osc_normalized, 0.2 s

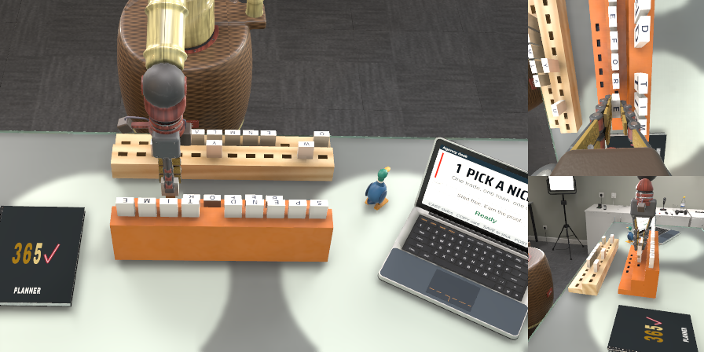R 659 -40 174, -1 0 -100, 100 -6 -1, 15. Camera 1821 -1 1590, -63 9 -77, 8 100 4

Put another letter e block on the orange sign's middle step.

[0.008, -0.007, -0.132, 0.000, 0.000, 0.000, 0.88]
